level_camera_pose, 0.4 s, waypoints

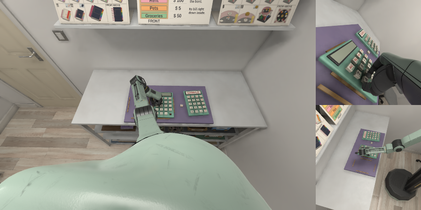R -7 847 532, 7 96 -26, 99 -9 -5, 9, tips 20 36 149, 21 74 150, 8 54 76, -13 52 67. Base. Camera 1754, 0 85 53, 100 0 0
R498712383507596474599491495009t500500500i500500500m500500500r500500500 B500500500

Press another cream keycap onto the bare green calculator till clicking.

R499709383507596474599492495021t500493500i499511500m500499504r500499505
